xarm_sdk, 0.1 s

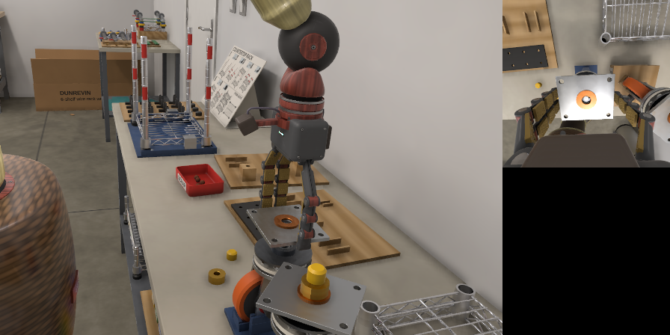R 540 -75 193, 0 0 -100, 14 -99 0, 109. Base. Camera 338 -684 542, 20 90 -38, 98 -19 7
arm.set_servo_cartesian([540.5, -74.9, 193.5, -179.8, 0.1, 7.8])
arm.set_gripper_position(703)
base.move(0.0, 0.0, 0.0)

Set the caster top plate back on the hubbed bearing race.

arm.set_servo_cartesian([540.7, -74.5, 177.8, -179.8, 0.0, 7.8])
arm.set_gripper_position(654)
base.move(0.1, 0.0, 0.0)
